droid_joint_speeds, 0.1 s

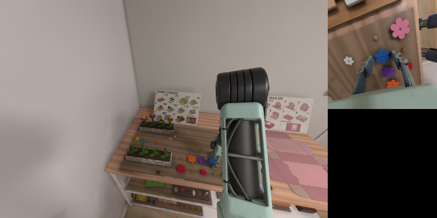R joints -14 38 -27 118 32 31 53, 450 -65 44, 0 0 -100, -100 -3 0, 62. Torso joints 387. Base. Camera 5 156 720, 79 19 -58, 24 -97 0

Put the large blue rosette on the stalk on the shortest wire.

[0.00, 0.01, 0.00, 0.00, 0.00, 0.00, 0.00, 0.77, 0.000, 0.000, 0.000, 0.00]
